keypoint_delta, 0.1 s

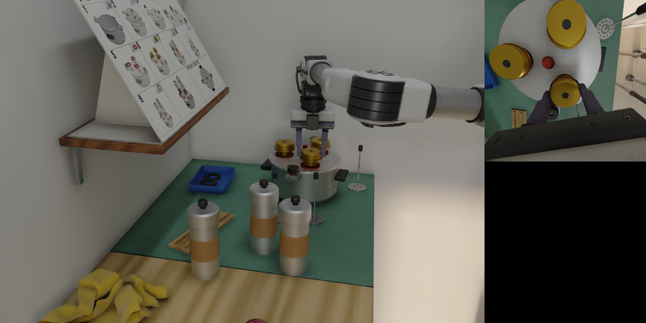R 180 486 1240, 1 100 1, 99 0 -13, 52. Base. Camera 633, 0 38 92, 100 1 0

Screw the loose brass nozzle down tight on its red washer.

R500500500523499528476501468 B500500500
